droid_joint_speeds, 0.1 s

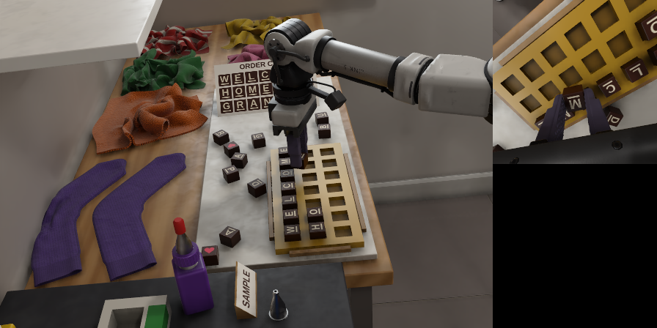R joints -80 77 88 108 101 95 -17, 671 208 73, 0 -1 -100, 16 99 -1, 25. Torso joints 688. Camera 485 1137 671, 25 -81 -54, -97 -22 -12

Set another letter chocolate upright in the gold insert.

[-0.35, -0.15, 0.00, -0.17, 0.17, 0.04, -0.41, 0.79, -0.004]
